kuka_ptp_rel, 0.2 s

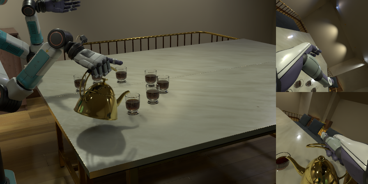R joints 19 51 41 102 24 -85 38, 466 -680 177, 40 -9 -91, 42 -87 27, 0, tips 54 100 78, 21 31 63, 5 27 57, -11 24 49, -26 27 51. L joints 59 10 -27 139 4 -87 129, 524 5 419, 57 -81 17, -82 -55 12, 93, tips 15 10 122, 21 -103 119, 4 -105 123, -13 -106 119, -28 -101 98. Torso joints 254. Camera 82 -1775 521, 39 86 -32, 91 -42 -3

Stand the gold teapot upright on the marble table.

R: PTP_REL {A1 0.00, A2 -0.02, A3 0.02, A4 0.00, A5 -0.09, A6 0.00, A7 0.07}
L: PTP_REL {A1 0.05, A2 -0.11, A3 -0.07, A4 -0.08, A5 0.00, A6 0.07, A7 -0.02}
